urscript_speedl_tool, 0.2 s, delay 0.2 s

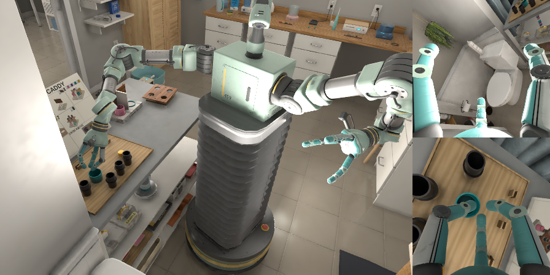R -424 824 814, -26 83 -50, -89 0 46, 20, tips 0 -18 146, 15 9 147, -15 9 146. L 383 577 651, -93 21 -31, -25 29 93, 142, tips 0 82 147, 71 -41 147, -71 -41 147. Base. Camera 897, 3 63 78, 100 -5 0

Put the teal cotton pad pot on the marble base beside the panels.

speedl(in_tool([-0.041, 0.002, 0.051, 0.00, 0.00, 0.00]), a=5) # right
rq_move(219) # right
set_thumb([0.000, 0.000, 0.000]) # right
set_index([0.000, 0.000, 0.000]) # right
set_middle([0.000, 0.000, 0.000]) # right
speedl(in_tool([0.000, 0.000, 0.000, 0.00, 0.00, 0.00]), a=5) # left
rq_move(0) # left
set_thumb([0.000, 0.000, 0.000]) # left
set_index([0.000, 0.000, 0.000]) # left
set_middle([0.000, 0.000, 0.000]) # left
set_base([0.000, 0.000, 0.00])
